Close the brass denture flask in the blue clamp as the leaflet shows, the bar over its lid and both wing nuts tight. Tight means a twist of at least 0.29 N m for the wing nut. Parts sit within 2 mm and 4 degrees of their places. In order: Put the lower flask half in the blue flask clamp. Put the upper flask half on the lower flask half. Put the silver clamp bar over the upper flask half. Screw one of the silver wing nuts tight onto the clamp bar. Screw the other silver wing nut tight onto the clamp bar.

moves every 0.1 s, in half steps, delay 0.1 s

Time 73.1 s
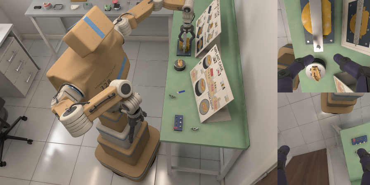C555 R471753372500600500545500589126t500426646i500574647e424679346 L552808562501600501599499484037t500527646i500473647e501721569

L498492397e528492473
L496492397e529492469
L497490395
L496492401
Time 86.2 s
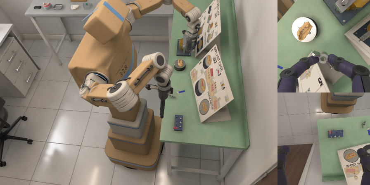C555 R504753404500600500526500597126t500426646i500574647e464679369 L555808547500600501580500560014t500515645i500484645e517715579

L468508590500548502500
L476514563500534500500
L484522539502520500500
L490516516502510500500
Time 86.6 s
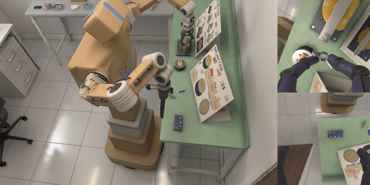C555 R504753405500600500526500597126t500426646i500574647e464679369 L550811563500600501594500534014t500515645i500484645e510717589

L496502503
L498496498
hold
hold
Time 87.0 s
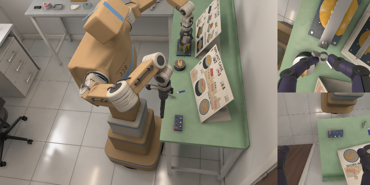C555 R505753404500600500526500597126t500426646i500574647e464679369 L550813564499600501595500532014t500515645i500484645e510717589

hold
hold
L499496496
hold
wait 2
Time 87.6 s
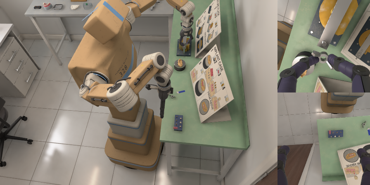C555 R505753404500600500526500597126t500426646i500574647e464679369 L550813564499600501595500532014t500515645i500484645e510717589

L494498511
L491502522
L492508526
L493510519
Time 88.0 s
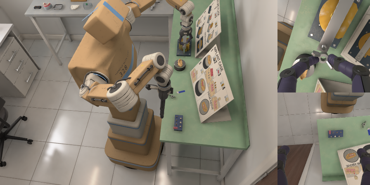C555 R505753404500600500526500597126t500426646i500574647e464679369 L549814568499600501595500532014t500515645i500484645e508718591

L493506509502500498500
hold
hold
L498496498
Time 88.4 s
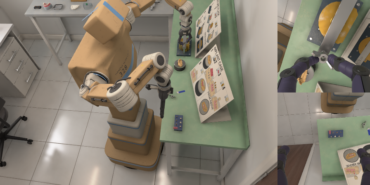C555 R505753404500600500526500597126t500426646i500574647e464679369 L549815569500600502595499532014t500515645i500484645e508718591

hold
L498504498
L498510498
L498514500
L498512500500502500500
